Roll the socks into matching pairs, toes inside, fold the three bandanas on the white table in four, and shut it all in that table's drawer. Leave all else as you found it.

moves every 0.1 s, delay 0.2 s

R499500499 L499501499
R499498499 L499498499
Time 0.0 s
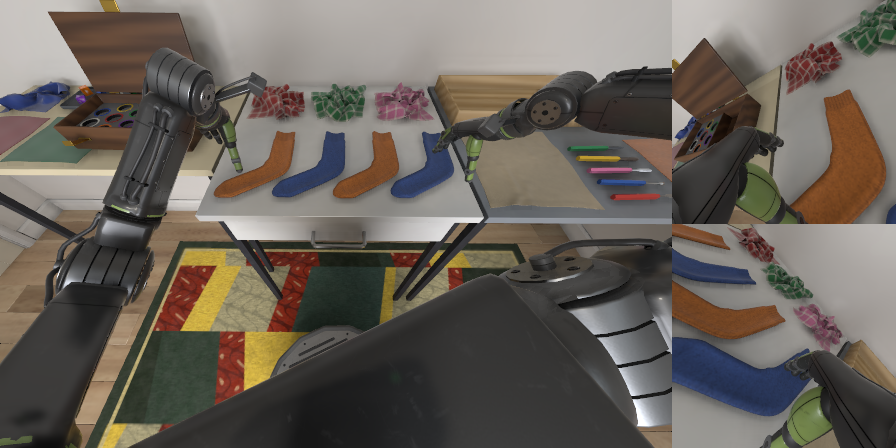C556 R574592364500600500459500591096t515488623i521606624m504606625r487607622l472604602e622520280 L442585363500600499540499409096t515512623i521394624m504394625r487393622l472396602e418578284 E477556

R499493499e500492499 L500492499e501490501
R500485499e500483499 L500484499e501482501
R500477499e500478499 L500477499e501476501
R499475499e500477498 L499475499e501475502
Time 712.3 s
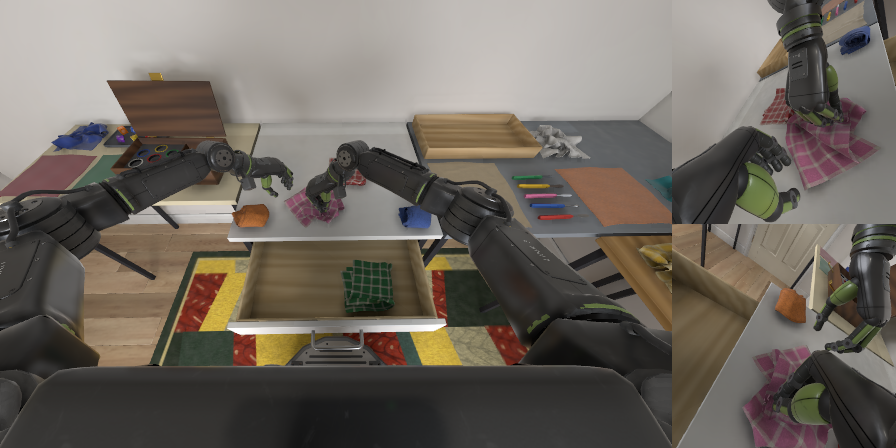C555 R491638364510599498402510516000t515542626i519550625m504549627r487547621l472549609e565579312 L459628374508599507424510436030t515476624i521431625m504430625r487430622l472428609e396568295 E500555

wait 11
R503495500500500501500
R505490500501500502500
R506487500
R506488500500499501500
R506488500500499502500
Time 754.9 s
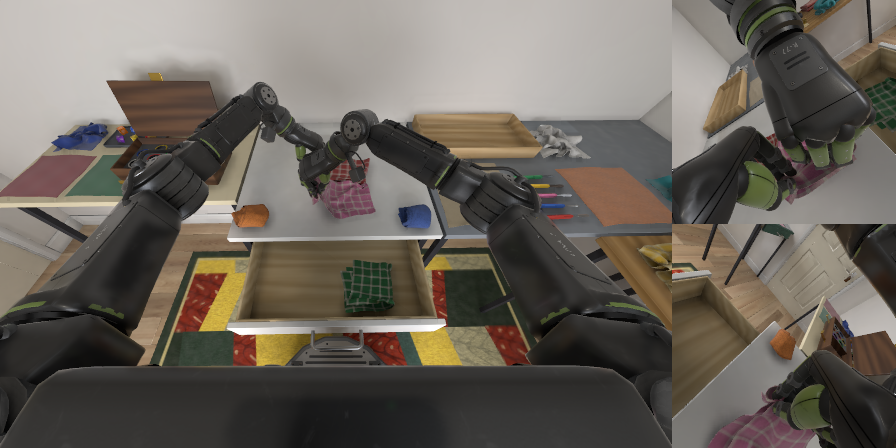C555 R488613361498599515401500487000t514539625i522551626m503549627r487547621l472549609e571573314 L485613381501600493401500487000t515462624i522451625m504451625r488453622l472451609e435565314 E500555

R517471498500501500500 L518471497501501500500e510481504
R518470497499502500500 L520469496e512480504
R519469496 L520468495501502500500e513480502
R517470495500501500500 L518470494502502500500
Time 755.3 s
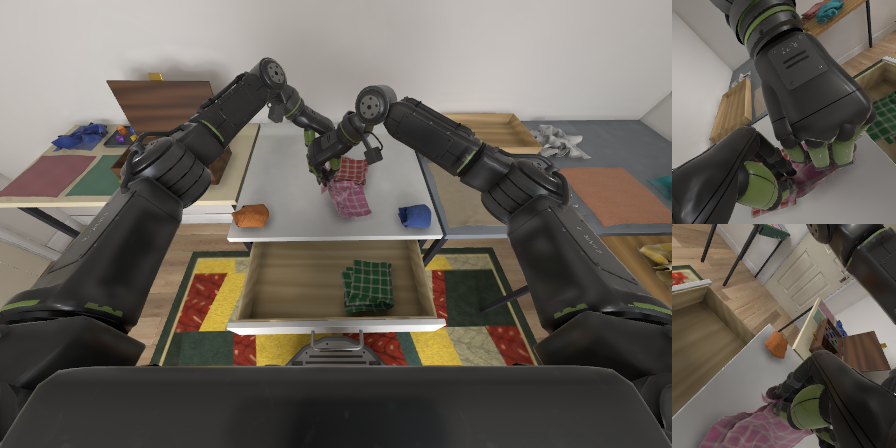C555 R495601361498599516401500489000t514539625i522551626m503549627r487547621l472549609e578566314 L493600381501600494401500489000t515462624i522451625m504451625r488453622l472451609e438559316 E500555

R513471494500502500500 L514471493
R507473492 L507473492501501500500
R502475491500501500500 L502475490501502500500
R497478489500501500500 L497478488502502500500
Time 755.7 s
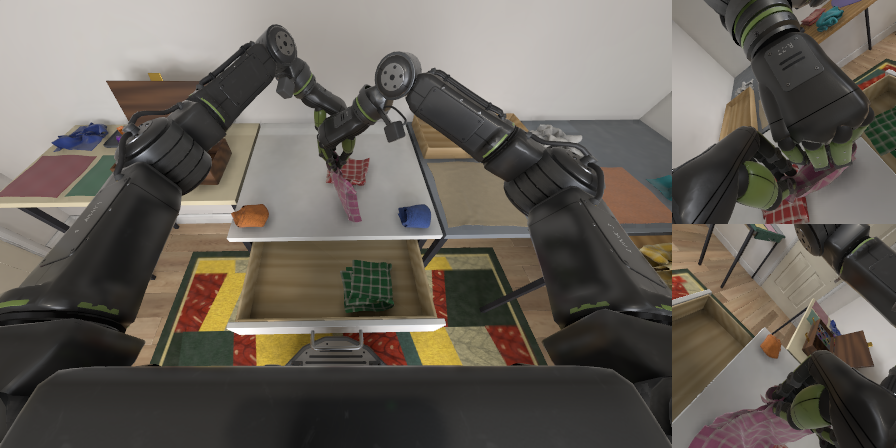C555 R501587359498599515400500492000t514539625i522551626m503549627r487547621l472549609e583561313 L500587379501600496400500491000t515462624i522451625m504451625r488453622l472451609e441552317 E500555

R495480487500502500500 L495480486
R493482485 L494483485501501500500
R492484485500501500500 L494484484501501500500
R491486485500501500500 L493486484501501500500
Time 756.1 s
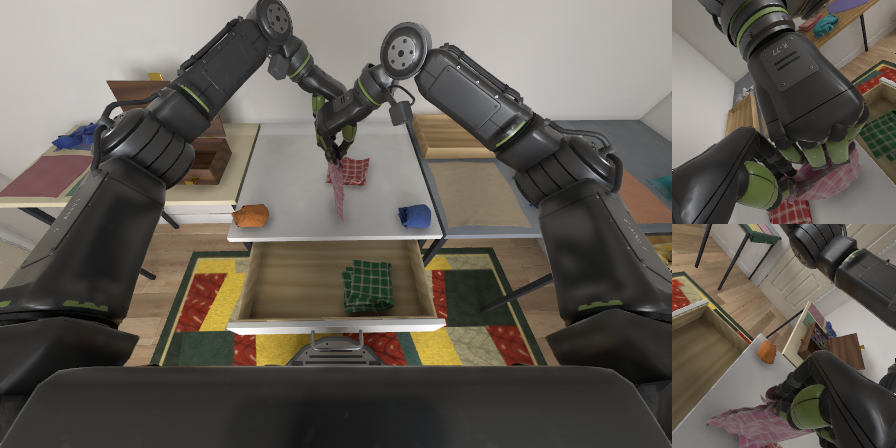C555 R501578354499599516400500494000t514539625i522551626m503549627r487547621l472549609e585556313 L499578375500600498400500493000t515462624i522451625m504451625r488453622l472451609e436549316 E500555

R492488486 L492488486501501500500e486493497
R495494491e499490501 L495493491
R498498496e498494501
hold
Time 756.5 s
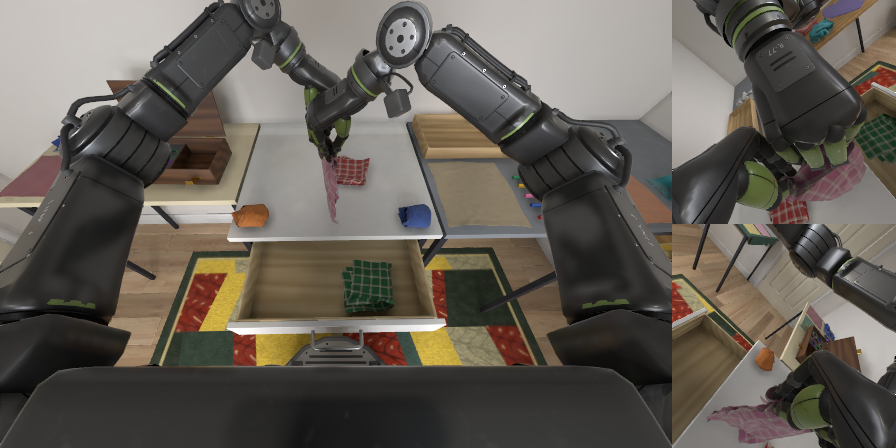C555 R497572349499599516400500495000t514539625i522551626m503549627r487547621l472549609e584553314 L496571369500600500400500495000t515462624i522451625m504451625r488453622l472451609e429547315 E500555

hold
hold
R500501499500501500500
hold
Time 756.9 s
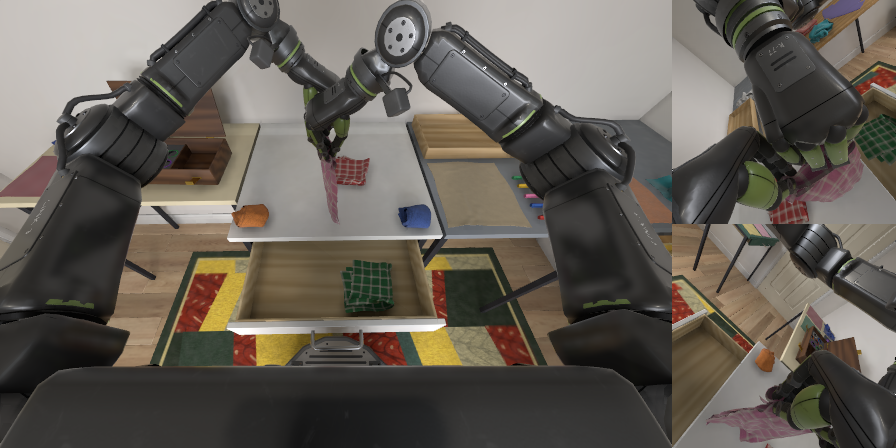C555 R497572349499599515400500494000t514539625i522551626m503549627r487547621l472549609e584552314 L496572369500600500400500495000t515462624i522451625m504451625r488453622l472451609e428547315 E500555

R500501498500500500500
hold
hold
R500500499
hold
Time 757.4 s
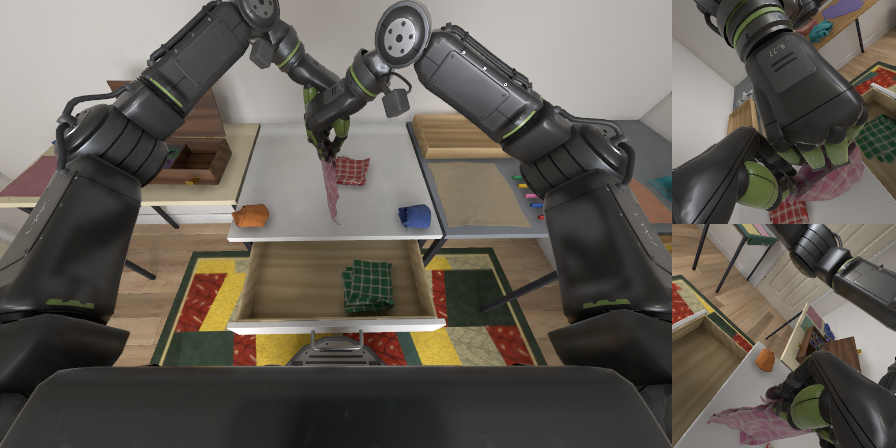C555 R497572348499599515400500495000t514539625i522551626m503549627r487547621l472549609e584552314 L496572369500600500400500495000t515462624i522451625m504451625r488453622l472451609e428547315 E500555

hold
hold
hold
hold
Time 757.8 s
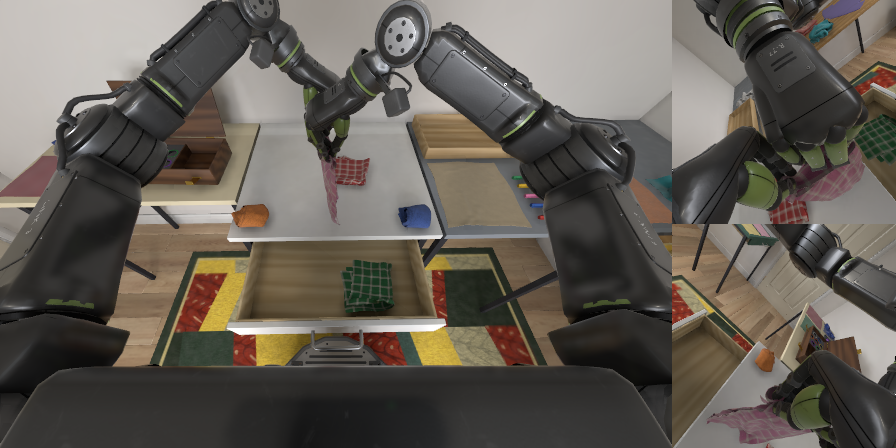C555 R497572349499599515400500495000t514539625i522551626m503549627r487547621l472549609e584552314 L496572369500600500400500495000t515462624i522451625m504451625r488453622l472451609e428547315 E500555

hold
R498501493 L498500492500501499500
R496501486500501499500 L497501485
R495501483 L495501482
R495500483500501499500 L495501482501501500500
R496501483 L496501483
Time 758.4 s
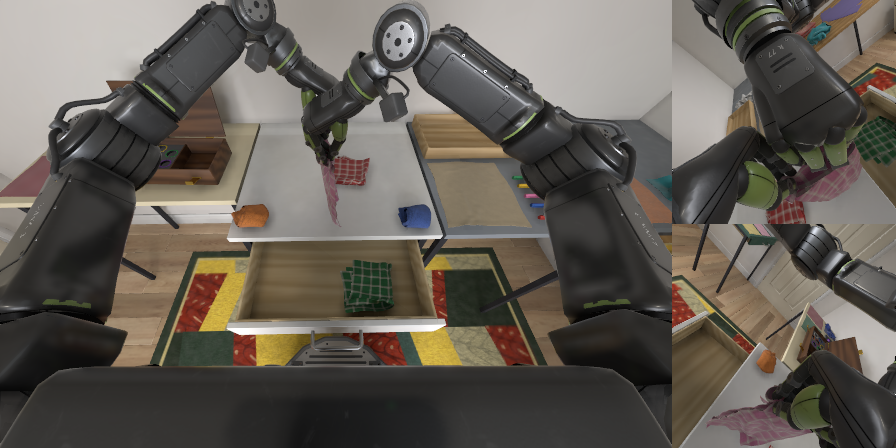C555 R496572345500599515400500496000t514539625i522551626m503549627r487547621l472549609e584552314 L496572365501600500400501496000t515462624i522451625m504451625r488453622l472451609e425548314 E500555

R496502482500501499500 L497502483500501499500
R496502482500501499500 L496502482500501499500
R495502481500501499500 L495501481500501499500
R494502480500501499500 L495501480500501499500
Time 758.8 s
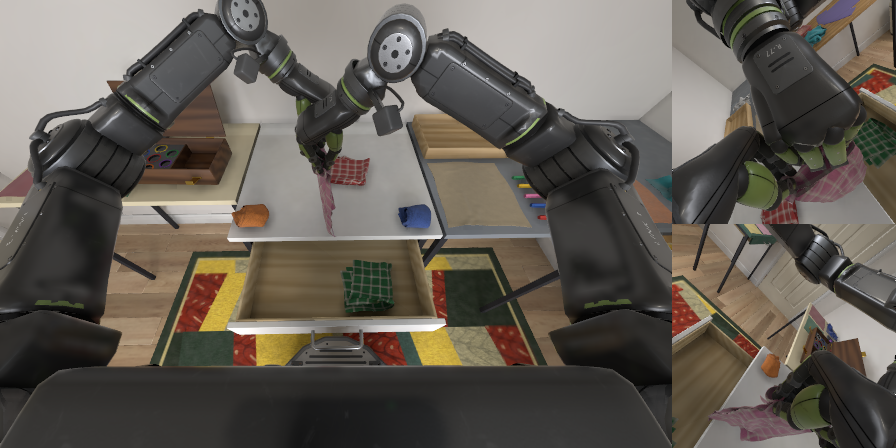C555 R494572338501599515400502497000t514539625i522551626m503549627r487547621l472549609e585551314 L494572358502600501400502497000t515462624i522451625m504451625r488453622l472451609e419550312 E500555

R494502479500501499500 L495503479501501499500
R494502479500502499500 L494503478501501499500
R493503478 L494503478500501499500
R493504477500501499500e495493502 L494504477500501499500e484501491
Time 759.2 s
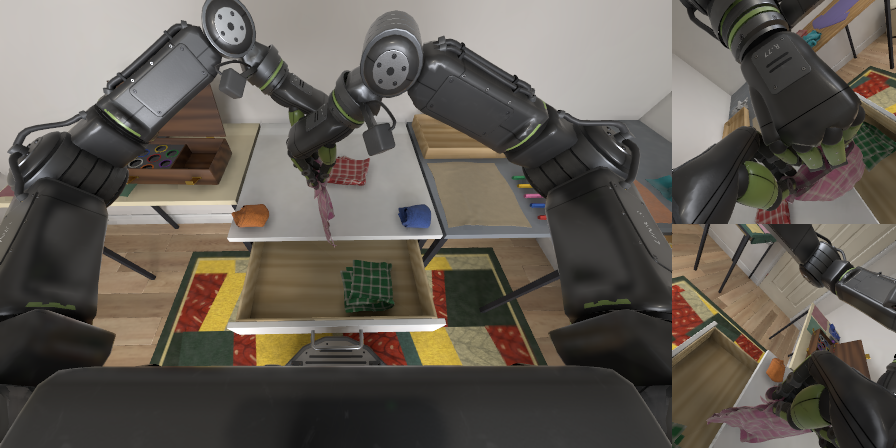C555 R492573330503599515400503499000t514539625i522551626m503549627r487547621l472549609e585551314 L492573350503600502400503498000t515462624i522451625m504451625r488453622l472451609e412553309 E500555

R492505476500500498500 L493506475500501498500
R492508474500500498500 L492508474
R491511473500500498500 L491511473500500498500
R492513474500500498500 L491513474501500498500
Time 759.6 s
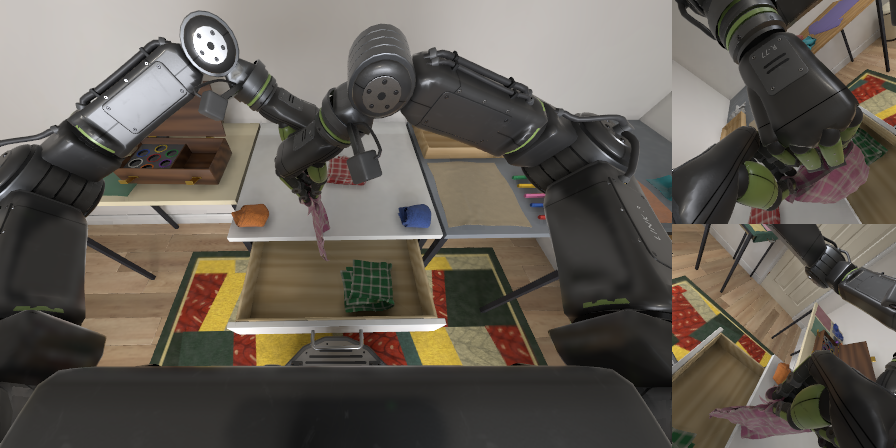C555 R489574320505599516400505500000t514539625i522551626m503549627r487547621l472549609e583549315 L489574340505600502400505500000t515462624i522451625m504451625r488453622l472451609e405554304 E500555

R492515475500500498500 L492515475501500498500
R493517477500501498500 L493517477500500498500
R494520480500501498500 L494520480500500498500
R495524482500500497500 L495524482500500498500
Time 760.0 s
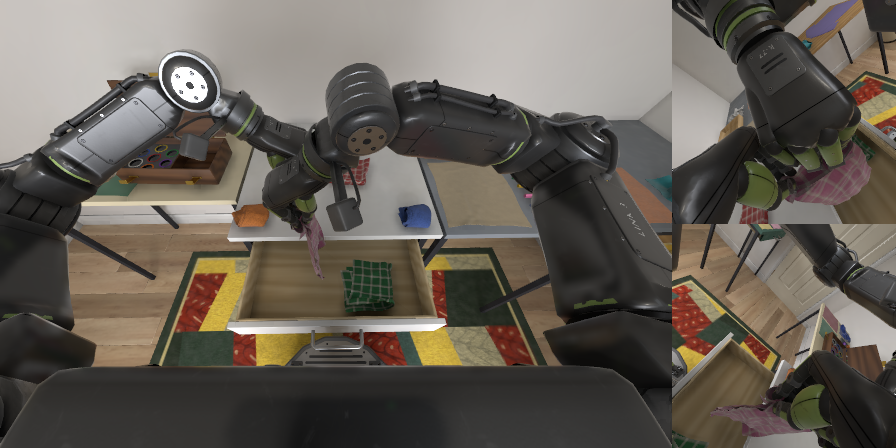C555 R485580310508598516400508500000t514539625i522551626m503549627r487547621l472549609e579549316 L485580330508600504400508500000t515462624i522451625m504451625r488453622l472451609e396559298 E500555

R495528484500500497500 L495528484500500497500
R495530488500500497500 L495530488499501497500
R495531492500501497500 L495532492500501497500
R494532496500501497500 L494532496500500497500e490510484
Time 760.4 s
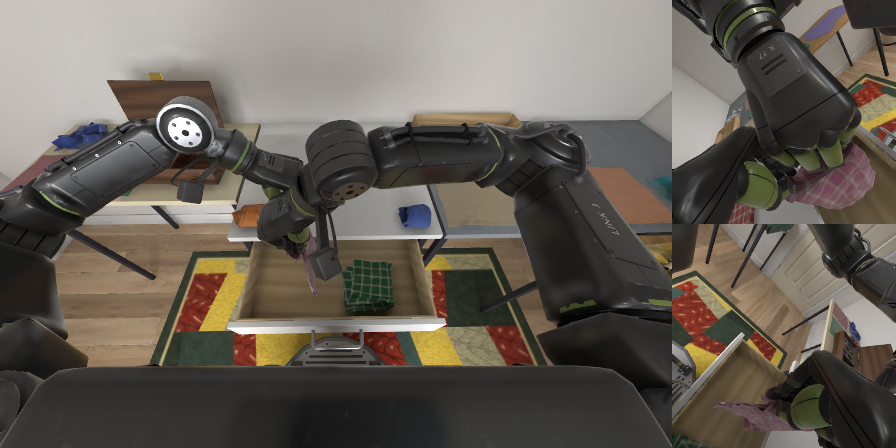C555 R483590303512598516401512501000t514539625i522551626m503549627r487547621l472549609e573552317 L483590323512599504401512500000t515462624i522451625m504451625r488453622l472451609e390564290 E500555

R493531498500500497500 L492531499500500497500
R490528499500500498500 L489528500500500497500
R486525499500501498500 L486526499500500497500
R482522499 L482523499
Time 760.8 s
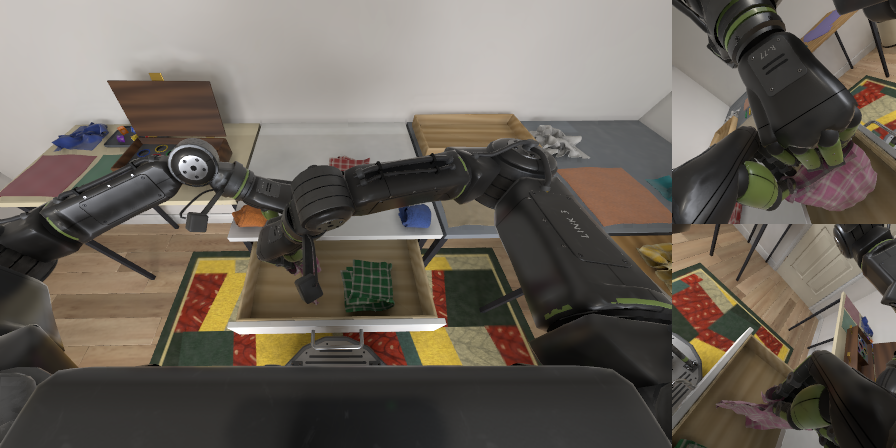C555 R480604301517597515402517502000t514539625i522551626m503549627r487547621l472549609e568559318 L480604322517598503401517500000t515462624i522451625m504451625r488453622l472451609e386570283 E500555

R479521499501500499500 L479520499501500499500
R479520499501500499500t502513496 L479519499500500499500
R480519499500500499500 L479519499
R481518500500500500500t502512497 L481518500
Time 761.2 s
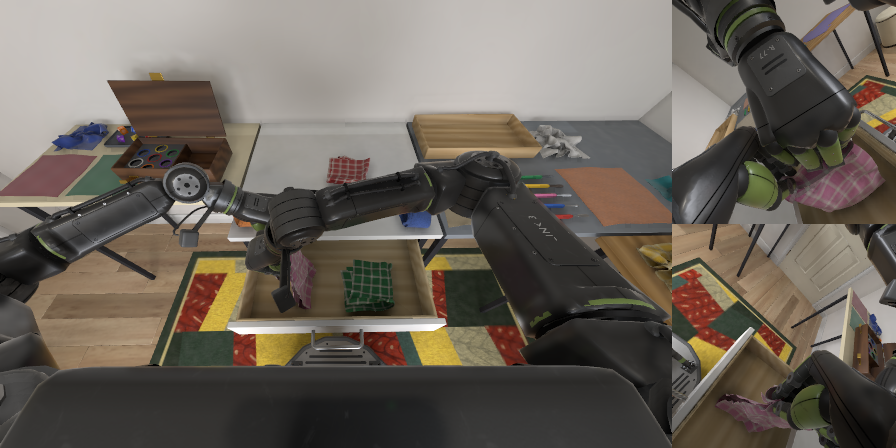C555 R472613301520597515402520502000t514539625i522551626m503549627r487547621l472549609e560564317 L471613321520598504402520500000t515462624i522451625m504451625r488453622l472451609e382572275 E500555

R482517499500500502500 L483517500500500501500
R484517499e487514495 L484517500
R485517499e487520493 L484517499500500502500
R485515499501499502500e488517493 L485516499
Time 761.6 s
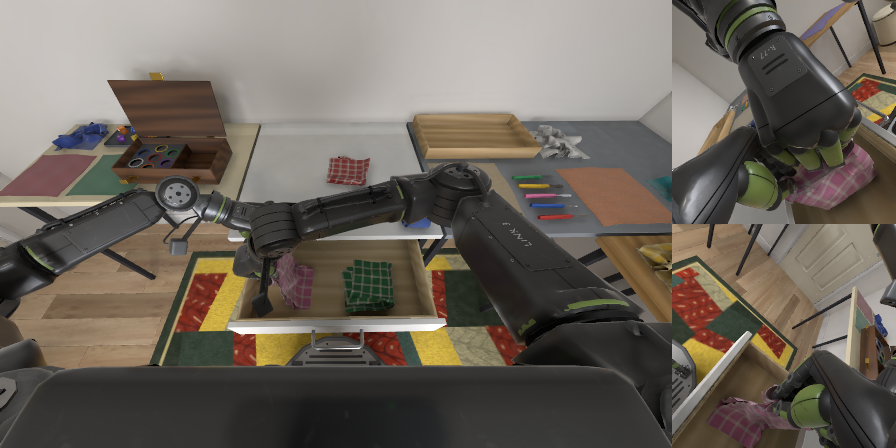C555 R463621301520597515402520502000t514539625i522552626m503549627r487547621l472549609e552569316 L463621321520598503402520500000t515462624i522451625m504451625r488453622l472451609e379573269 E500555

R486515499 L486515499500500502500
R487514499500500503500 L487514499501500503500
R488514499500500504500e494517493 L488514499500500504500
R490513499500499504500e496522490 L489513500500500504500
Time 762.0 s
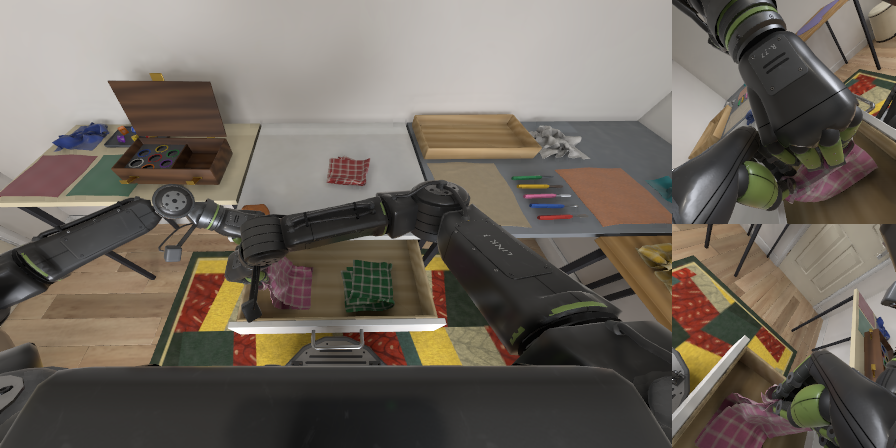C555 R457627301518597515402518502000t514539625i522552626m503549627r487547621l472549609e547576313 L456627321517598503402517500000t515462624i522451625m504451625r488453622l472451609e378573266 E500555

R491513499500499504500e496518491 L490512500500499504500
R490513499501500504500 L490512499500499504500
R490513499501500504500 L491513498500500503500
R491512499500499504500 L491512499500500503500
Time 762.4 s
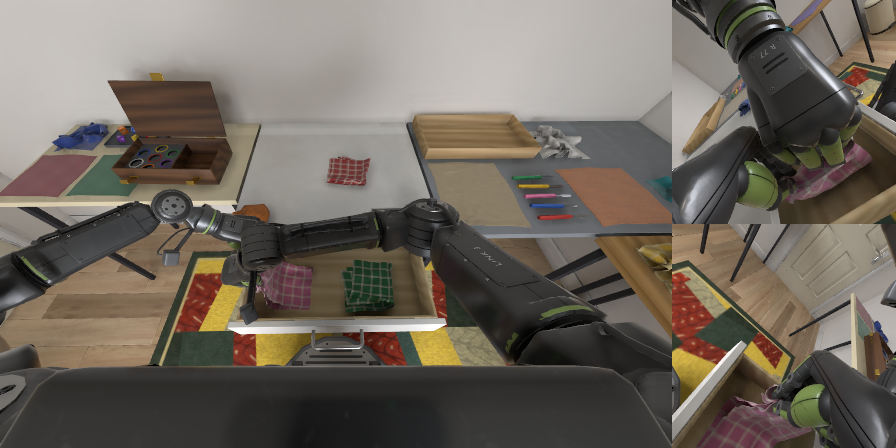C555 R451633301512598515401512501000t514539625i522552626m503549627r487547621l472549609e545584310 L451633322512599503401512499000t515462624i522451625m504451625r488453622l472451609e378573265 E500555

R492511499500499503500e497511493 L492511500501500504500
R496508499500500502500e497510494 L496507499
L499503499
L501500499500500500500
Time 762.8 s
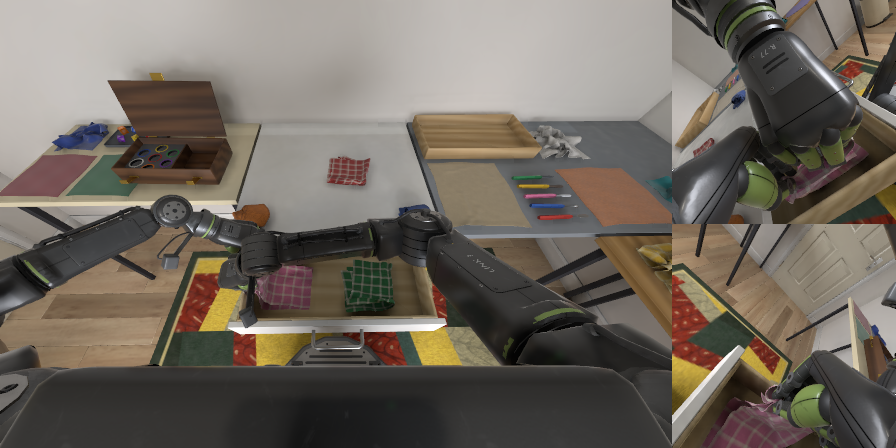C555 R447638301508599515400508500000t514539625i522552626m503549627r487547621l472549609e543588307 L447638321507600504400507500000t515462624i522451625m504451625r488453622l472451609e378573264 E500555

hold
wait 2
L501501500
L502501501
hold
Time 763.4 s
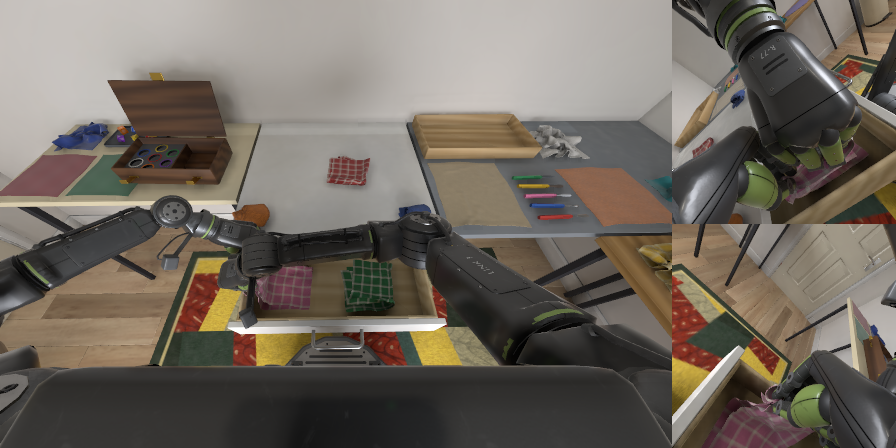C555 R447638301507599515400507500000t514539625i522552626m503549627r487547621l472549609e543589306 L447638321507600504400507500000t515462624i522451625m504451625r488453622l472451609e378573264 E500555

L501500500
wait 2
L502500499
R506502500500499503500 L507502499500500503500
R513503500500499505500 L512503499500500505500
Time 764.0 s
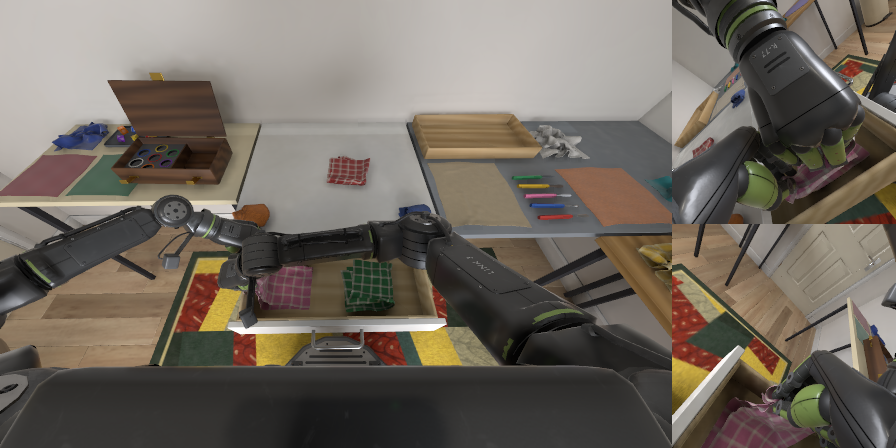C555 R447638301507599515400507501000t514539625i522552626m503549627r487547621l472549609e543589307 L447638322507600504400507500000t515462624i522451625m504451625r488453622l472451609e378573264 E500555

R517504500500499507500 L516504499500499506500
R518506499501499507500 L517505499500499507500e507502514
R519508499501499507500 L518507499500500508500e509503517
R519510499500498508500 L519509499500500509500
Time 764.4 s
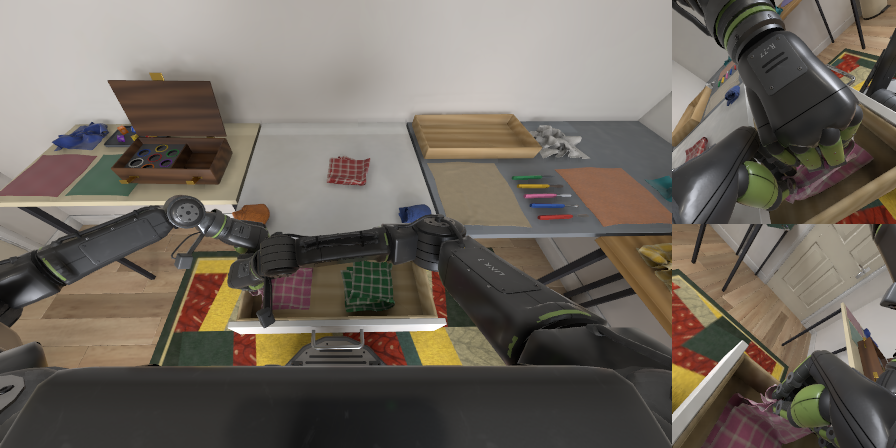C555 R452639301499599515400499499000t514539625i522552626m503549627r487547621l472549609e551591306 L452639322500600503400500499000t515462624i522451625m504451625r488453622l472451609e379575267 E500555

R520513500500498509500 L521512499500500509500
R522516500500499509500 L522515500501500508500
R522518500500499508500 L522518500501499508500
R521519500500499508500 L521519500500499508500
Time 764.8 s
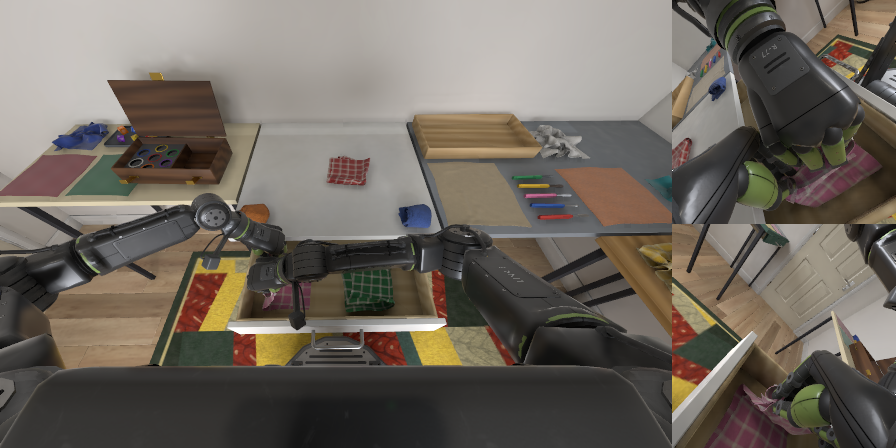C555 R459643302487598516401487497000t514539625i522552626m503549627r487547621l472549609e564596304 L459643322487599503401487499000t515462624i522451625m504451625r488453622l472451609e384578275 E500555

R519520500500499507500 L519520500500500507500
R517521500500499506500 L517520500500500506500
R515520500500499505500 L515520499500500505500
R513519500500499505500 L512519499500500505500
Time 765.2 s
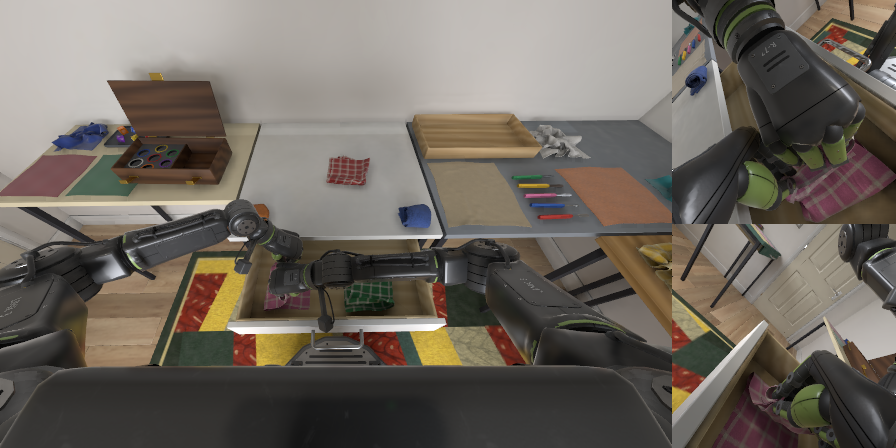C555 R467651302476596515403476495000t514539625i522552626m503549627r487547621l472549609e576600298 L467651322476597503403476498000t515462624i522451625m504451625r488453622l472451609e392584283 E500555

R510518500 L510517499
R507516499500500502500 L508515499501500502500
R505515499 L506515500
R505513499500500501500 L504513499500500501500
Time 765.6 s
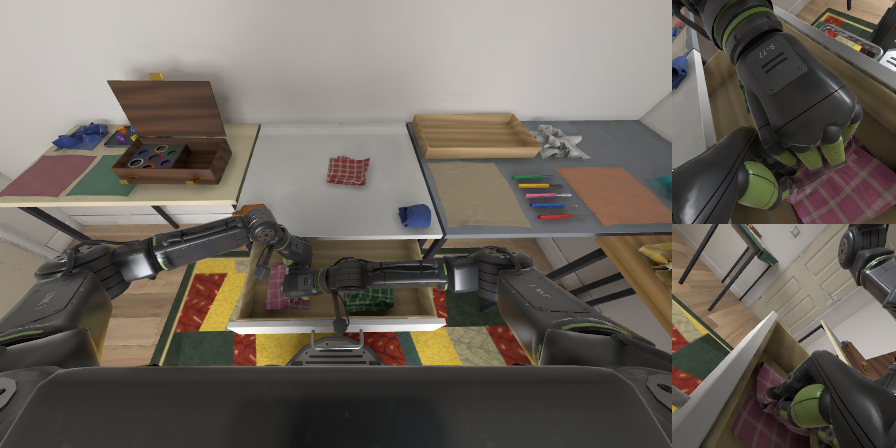C555 R472659302470594515405471494000t514539625i522552626m503549627r487547621l472549609e582601294 L471659322470595503404471498000t515462624i522451625m504451625r488453622l472451609e399589287 E500555

R503508500 L502508499
hold
R500501499
hold
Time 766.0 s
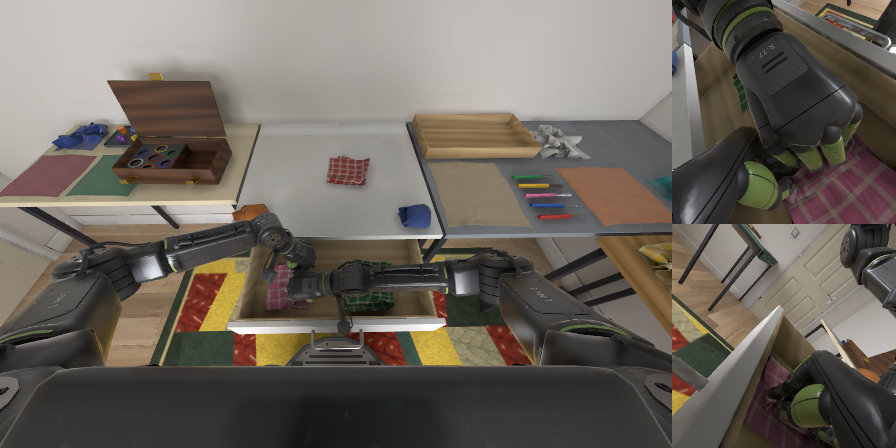C555 R473663302469594515405470494000t514539625i522552626m503549627r487547621l472549609e583602293 L473663322469595503405469498000t515462624i522451625m504451625r488453622l472451609e402591287 E500555

hold
hold
L500501500
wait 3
R502502497 L502502496
R503504495 L503504494
L502503495
L501501498
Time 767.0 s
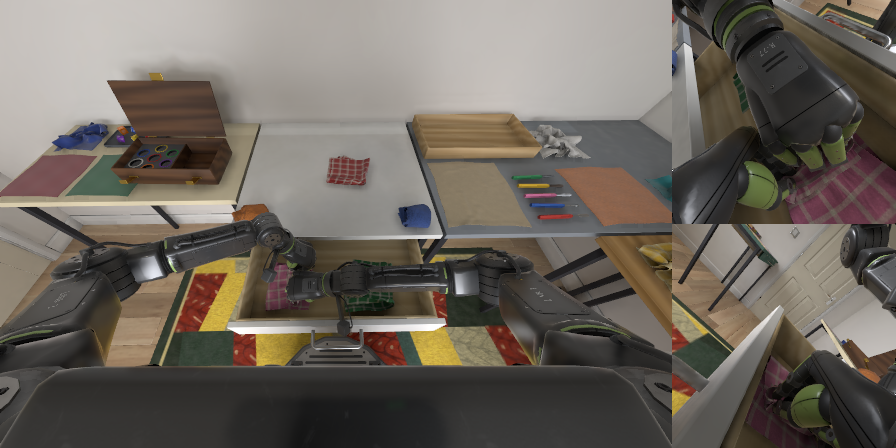C555 R473663302469594515405470494000t514539625i522552626m503549627r487547621l472549609e583603293 L473663322469595503405469498000t515462624i522451625m504451625r488453622l472451609e402591287 E500555

hold
R500501499
Rm501495497
R501500499500500498500t502505497i499499499m501501498r500505501l499505501 L501501499500500498500t501491496i498504498m500498499r499495500l499495501
R501500499500500495500t501494499i499509501m501509499r500510500l498513501 L502500499501500495500t500503499i499491500m500489500r500490500l499487501
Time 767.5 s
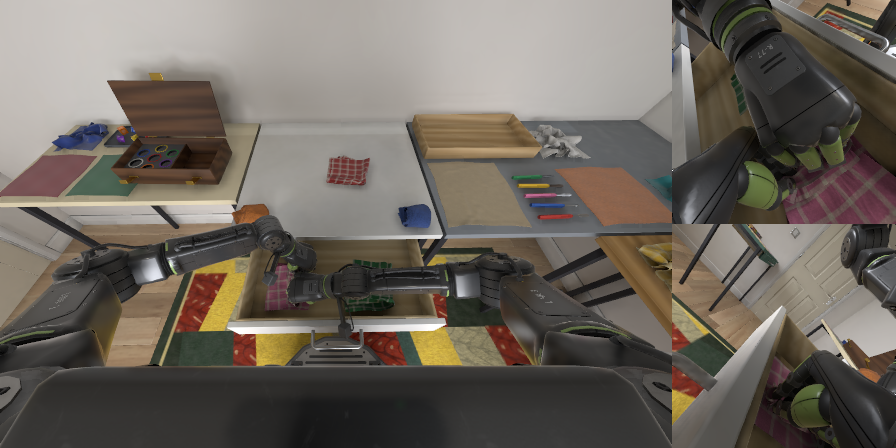C555 R474664301469594515405470494000t514539625i522552626m503549627r487547621l472549609e583603292 L473664321469595503405469498000t515462624i522451625m504451625r488453622l472451609e402592287 E500555

R501500499500501492500t501487499i499516500m501514500r500519500l499520501 L502500500501500492500t500512501i499484501m500484501r499481500l500480500
R502500499500501491500t501486500i500518500m500518501r500514500l500514500 L502500500500500491500t500514501i499482500m500488500r500486500
R503500499500501492500t500490500m500512500r501509500l501507499 L502500500500500492500t500511501m500490500r501492499l501492499
R503499498500501493500t500496500i500505499m500506499r501506500l501504499 L502499500500501492500r501495500l501496500
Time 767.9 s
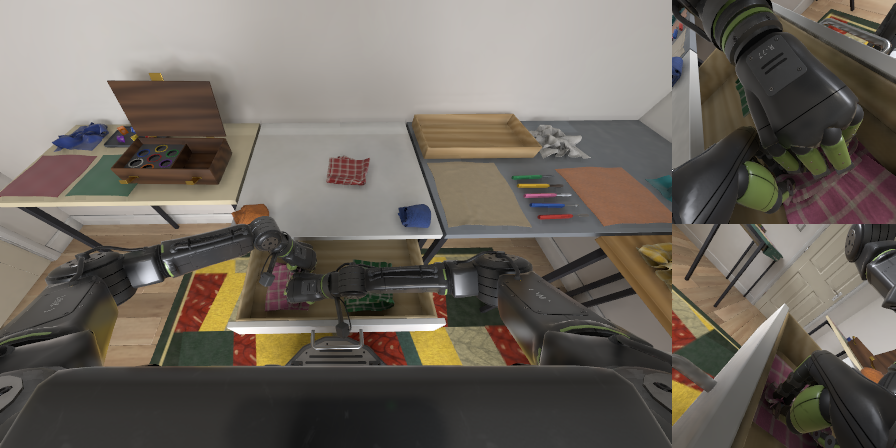C555 R474664301476596515403476495008t515535624i521557627m504557626r487557622l471561610e582603293 L474664321476597504403476498007t515464623i521444625m504441625r487443622l471439610e400592285 E500555

R504497498500501493500r500504500 L503498499500501493500t500501500i500499500
R504496499500501493500 L504496499500500493500
R504494499500501493500 L505494500500500493500
R504491499500501493500 L504491500501500493500
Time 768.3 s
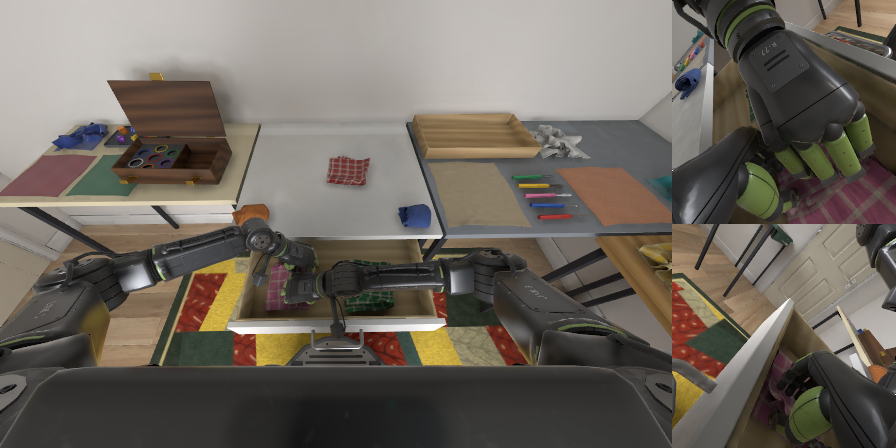C555 R476663300487598515401487496029t515525624i521569626m504568625r488568622l472570609e580602294 L475663321487599503401487499029t515475624i520431625m504432625r488432622l472430609e398592282 E500555

R504488499500501494500 L504488500500500494500
R503486499500501495500 L503486499500500495500
R502484499 L502483500
R501481498 L502482499e495489504
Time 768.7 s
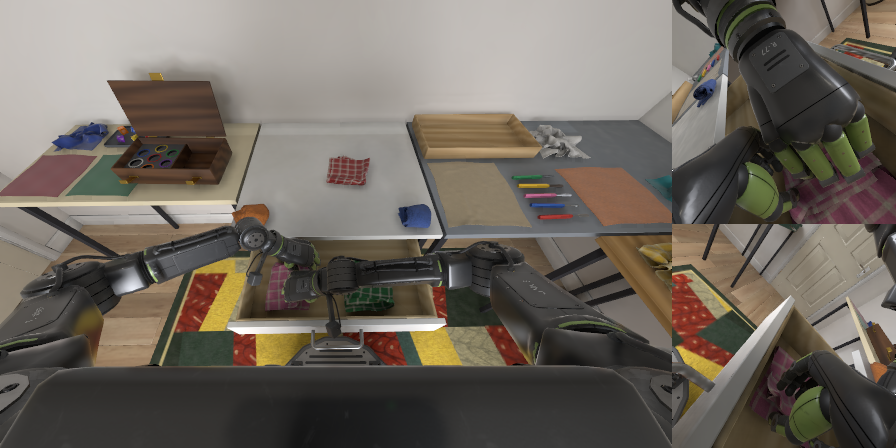C555 R478659300497599515400497498029t515525624i521569626m504569625r487569622l472571609e578600297 L478659321497600504400498498028t515475624i521432625m504431625r488432622l473429610e396591280 E500555

R501479498 L501480500
R501480499 L501480499
R501488500 L501487499
L501496499
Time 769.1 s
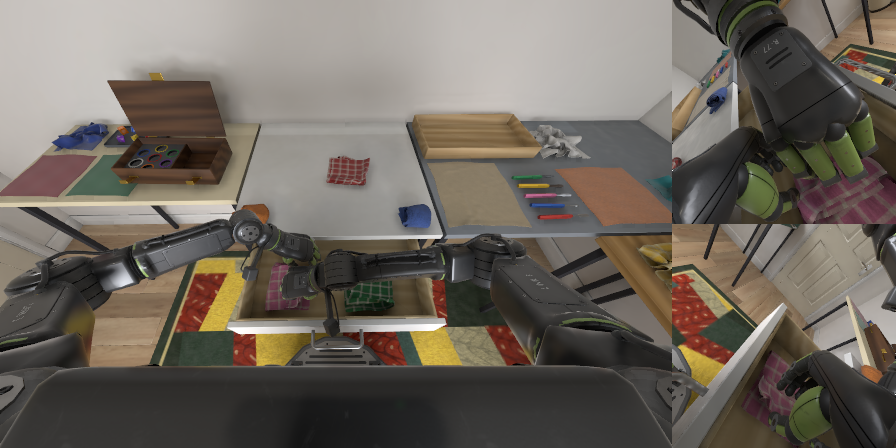C555 R478651300499599515400500498029t515525624i521569626m504569625r487569622l472571609e578597300 L478651322500600504400500499028t515475624i521432625m504431625r488432622l473429610e393587281 E500555

R501501499
hold
R499501499 L500501499
R494502501499500498500 L494503499500500498500
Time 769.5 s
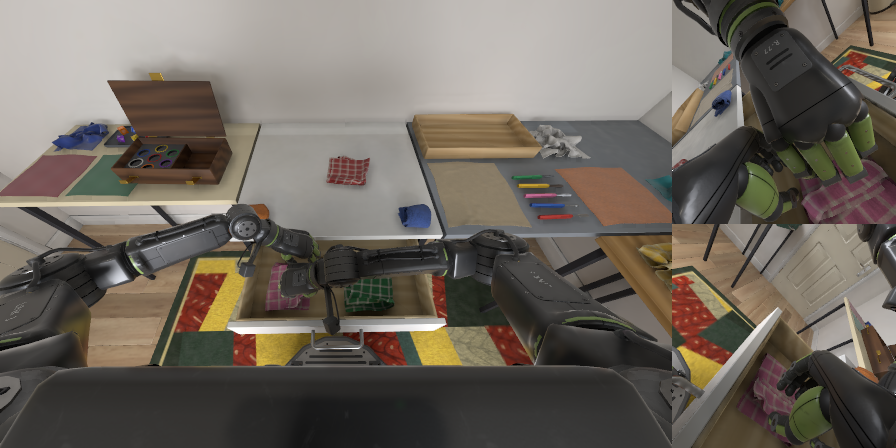C555 R478648300499599515400500498029t515525624i521569626m504569625r487569622l472571609e579596301 L478647322500600504400500498028t515475624i521432625m504431625r488432622l473429610e393586281 E500555

R487504502498501495500 L487505499500501495500
R482507503497501493500 L482509499500501493500
R481510503497501492500 L481512499500500492500
R482514502497501491500e466496507 L483515499500500491500
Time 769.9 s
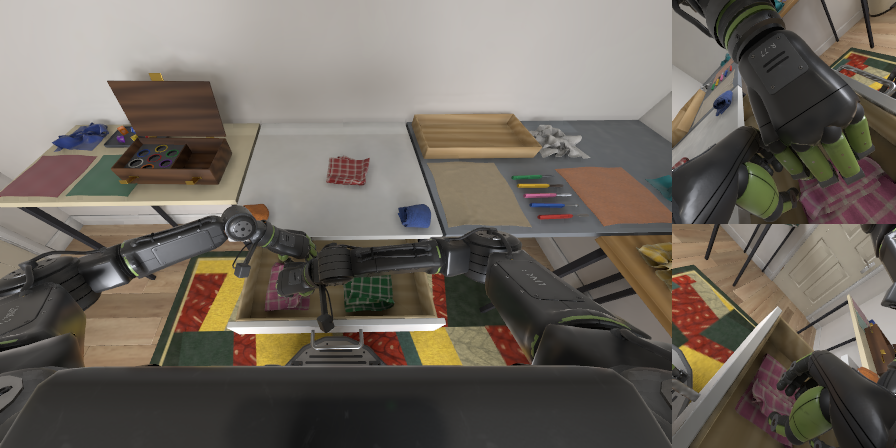C555 R475648301503599514400503499029t515525624i521569626m504569625r487569622l472571609e574596302 L475648321503600504400503499028t515475624i521432625m504431625r488432622l473429610e390586279 E500555

R484517500498501491500e466497505 L485518499500501491500
R488519500499501491500 L488520500500501491500
R492520499500501492500 L491521500500500492500
R498518499500501495500 L498518499500500495500
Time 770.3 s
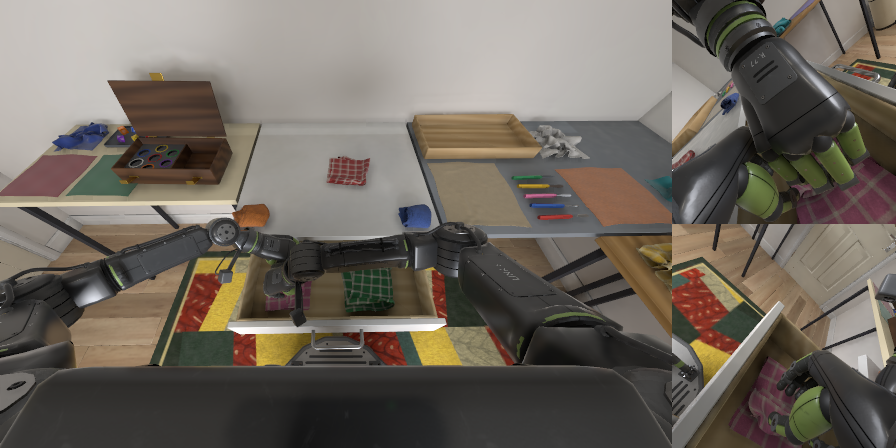C555 R468654302516598509401516500029t515525624i521569626m504569625r487569622l472571609e560595305 L469654321516599503401516500028t515475624i521432625m504431625r488432622l473429610e388588272 E500555

R502515499 L503515499
R503509499 L503509499
hold
R501501500
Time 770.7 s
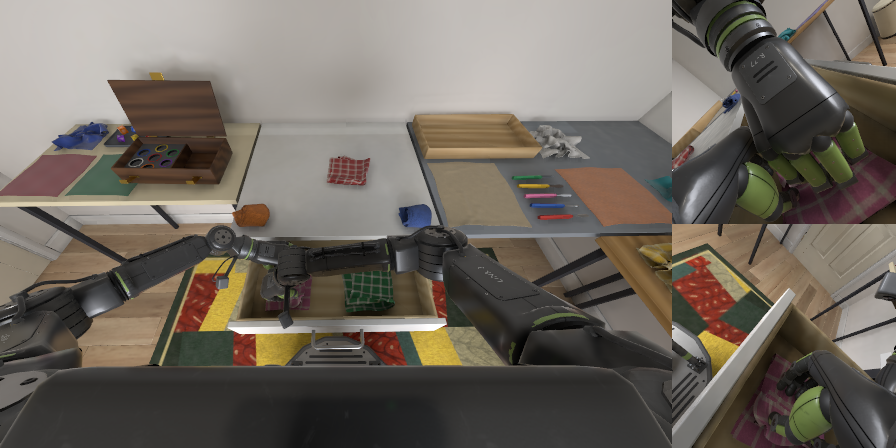C555 R467661302525597509403525501029t515525624i521569626m504569625r487569622l472571609e554596303 L467662321525597503403525500028t515475624i521432625m504431625r488432622l473429610e390592269 E500555

hold
hold
hold
R505500499 L506500500
R509500499 L510500500501500500500
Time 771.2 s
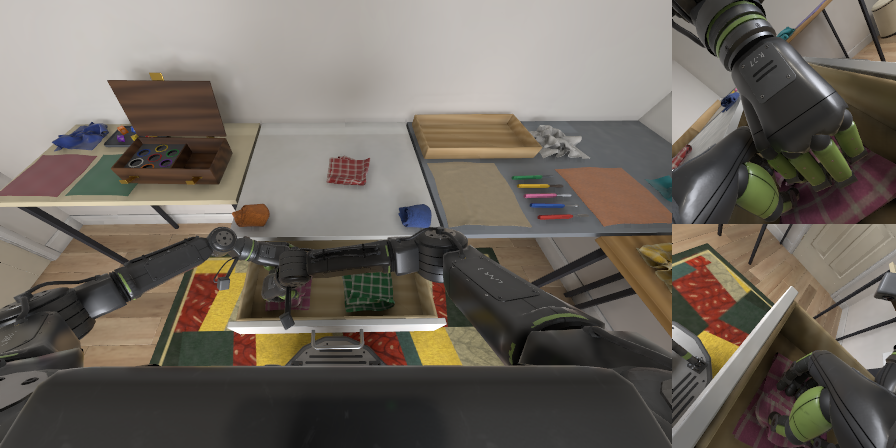C555 R467662302524597509403524501029t515525624i521569626m504569625r487569622l472571609e554597303 L467663321524597503403524500028t515475624i521432625m504431625r488432622l473429610e390593269 E500555

R512501500 L512501500
R512501500 L512501499
R513501499 L513500499
R514500499 L514500500
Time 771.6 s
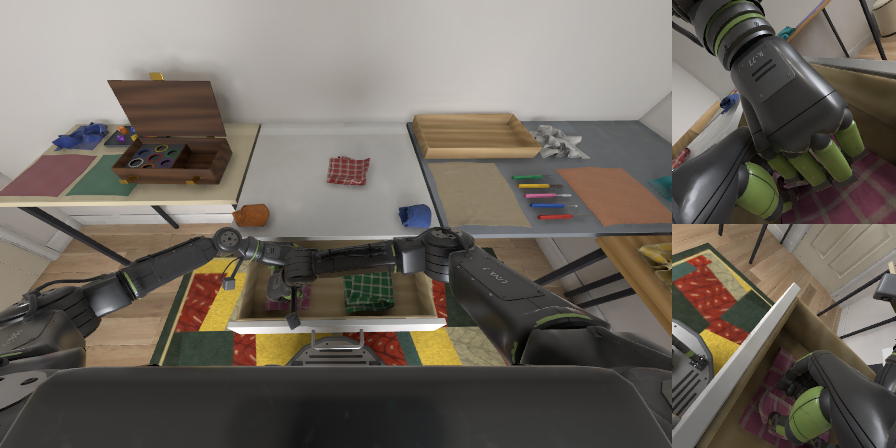C555 R471662302524597509403524501029t515525624i521569626m504569625r487569622l472571609e557597303 L471663321524597504403524500028t515475624i521432625m504431625r488432622l473429610e391594270 E500555

R515501499 L515501499
R515501499 L515501499
R516501499 L516501499e505500508
R516501499 L516500500
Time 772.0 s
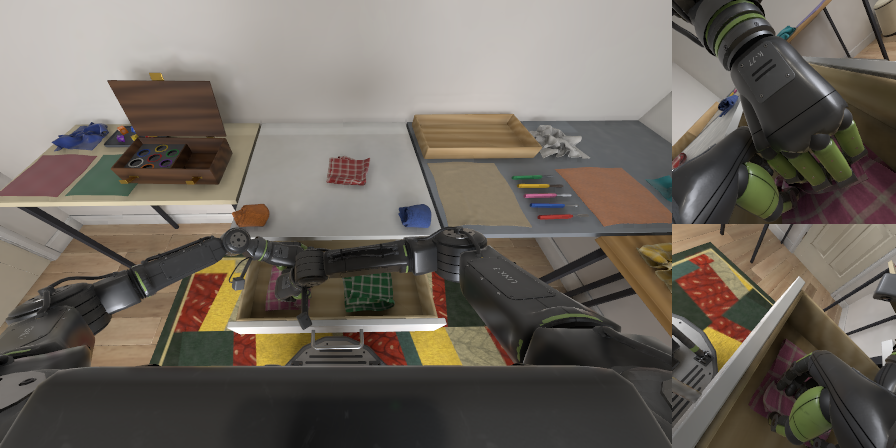C555 R477662302524597509403524501029t515525624i521569626m504569625r487569622l472571609e562597303 L476663321524597504403524500028t515475624i521432625m504431625r488432622l473429610e393595272 E500555

R515500499 L516500500
R515500499 L516500499
R515499500 L515499499
R515499500 L514498499
